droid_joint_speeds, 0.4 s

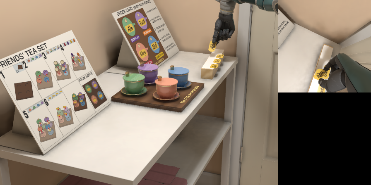R joints -10 33 41 77 30 -82 70, 314 -588 895, 31 46 -83, -22 -82 -53, 6, tips 15 32 125, 16 64 125, 7 43 71, -10 40 63, -21 39 56. Torso joints 894. Base. Camera 141 1422 1433, 24 -90 -36, -97 -25 -2

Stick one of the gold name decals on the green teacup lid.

[0.05, -0.28, -0.34, 0.61, -0.35, -0.26, 0.54, 0.89, 0.000, -0.003, -0.001, 0.000, 0.000, 0.000, 0.000, -0.001, 0.004, 0.000, 0.000, 0.002, 0.000, 0.001, 0.005, -0.001, 0.000, 0.000, 0.000]
